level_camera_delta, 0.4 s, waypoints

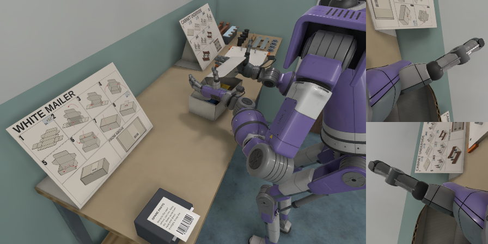R 185 468 1014, -91 -36 -20, -30 25 92, 76, tips 123 19 41, 19 103 125, 4 116 124, -12 117 119. L 95 467 888, -11 -37 92, 97 -25 2, 81, tips 123 -20 41, 21 -115 120, 4 -117 124, -13 -115 119. Base. Camera 1455, 0 63 77, 100 1 0

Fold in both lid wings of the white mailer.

R504510494499495499500t500501500i500501500m500499500r494491503 L506510499500506499501t500499501i500500500m500500500r498501501 B500500500
